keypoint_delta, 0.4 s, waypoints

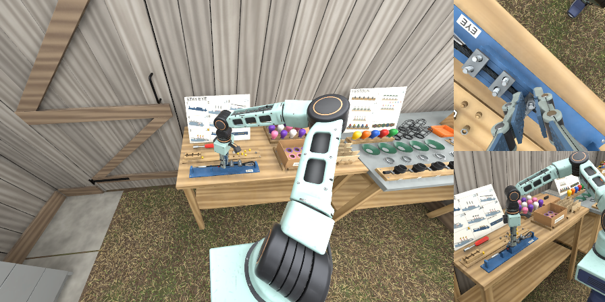R -13 642 515, 0 100 1, -46 0 -89, 16. Base. Camera 724, 0 73 69, 100 0 0

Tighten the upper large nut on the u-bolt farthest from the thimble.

R495500495510500478488500524 B500500500
